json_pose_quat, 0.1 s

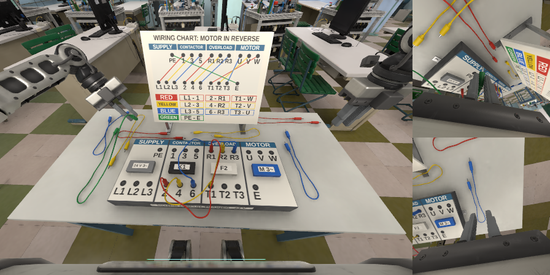R 411 -398 216, 0 1 -100, 0 -100 -1, 21. L 499 270 162, -13 -50 -85, 61 -72 33, 12. Base. Head 0 50. Camera 117 0 493, 64 0 -77, 0 -100 0
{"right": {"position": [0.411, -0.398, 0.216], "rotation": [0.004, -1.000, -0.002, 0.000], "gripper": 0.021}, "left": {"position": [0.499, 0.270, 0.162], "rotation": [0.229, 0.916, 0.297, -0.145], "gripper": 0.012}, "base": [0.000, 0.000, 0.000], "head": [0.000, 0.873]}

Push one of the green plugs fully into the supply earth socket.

{"left": {"position": [0.465, 0.236, 0.157], "rotation": [0.213, 0.873, 0.353, -0.262], "gripper": 0.000}, "head": [-0.003, 0.872]}
